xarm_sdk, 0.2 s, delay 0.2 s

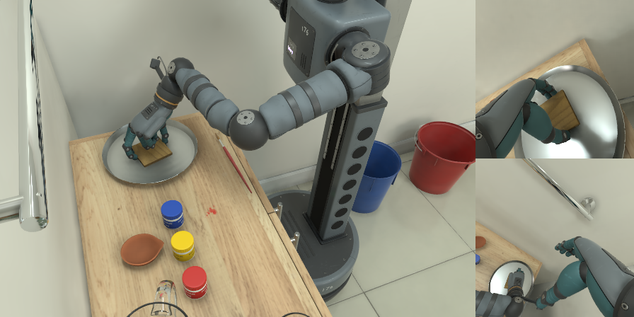R 473 -14 1259, 0 0 -100, 100 0 0, 96, tips 15 -12 123, 21 106 124, 4 106 125, -13 107 122, -28 104 102. L 502 -29 818, 0 0 -100, -97 -26 0, 75, tips 16 -2 125, 24 -92 125, 6 -92 125, -10 -43 56, -22 -42 51. Camera 566 765 1554, -25 -65 -71, -94 35 1
right.set_servo_cartesian([472.7, -13.5, 1258.9, -179.9, 0.0, 89.9])
right.set_gripper_position(850)
right.move_thumb(14.9, -12.0, 123.1)
right.move_index(21.1, 105.6, 124.2)
right.move_middle(3.9, 106.3, 125.3)
right.move_ring(-12.6, 106.7, 121.6)
right.move_little(-28.2, 104.4, 102.2)
left.set_servo_cartesian([501.7, -29.0, 818.0, -179.8, -0.2, -75.1])
left.set_gripper_position(662)
left.move_thumb(15.7, -2.1, 124.5)
left.move_index(23.7, -91.9, 125.0)
left.move_middle(6.2, -91.9, 124.8)
left.move_ring(-10.3, -43.0, 55.9)
left.move_little(-22.1, -41.8, 50.8)

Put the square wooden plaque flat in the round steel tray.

right.set_servo_cartesian([472.5, -13.5, 1258.9, -179.9, 0.0, 89.9])
left.set_servo_cartesian([501.1, -28.8, 816.8, -180.0, -0.1, -75.1])
left.set_gripper_position(674)
left.move_thumb(15.6, -0.8, 124.4)
left.move_index(23.9, -93.5, 125.0)
left.move_middle(6.2, -93.5, 124.8)
left.move_ring(-10.7, -42.5, 55.7)
left.move_little(-21.4, -41.0, 51.5)
